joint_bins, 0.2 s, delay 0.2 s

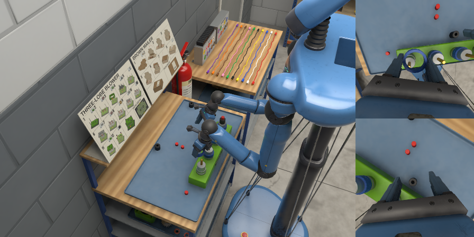R joints -18 1 103 10 -81 156, 493 -42 128, 32 28 -91, 67 -74 0, 72. L joints -3 -7 129 4 -108 167, 411 186 207, 23 -8 -97, -30 -95 0, 58. Torso joints 809. Base. Camera 41 1214 1557, 30 -63 -71, -91 -41 -2

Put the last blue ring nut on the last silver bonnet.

128 128 128 128 128 128 196 131 122 126 129 136 126 141 128 128 128 128
